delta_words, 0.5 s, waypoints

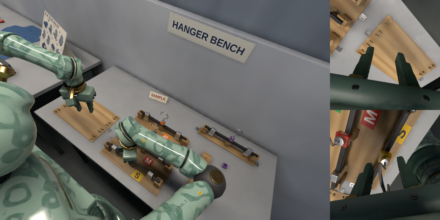R -58 632 258, 0 100 0, 11 0 -99, 43. L -276 541 421, 0 100 0, -100 0 4, 40. Base. Camera 751, 11 76 64, 99 -14 0

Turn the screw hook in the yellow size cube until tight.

R up 1 away 1 ccw 67 open 13 L right 0 tipaway 0 B500500500
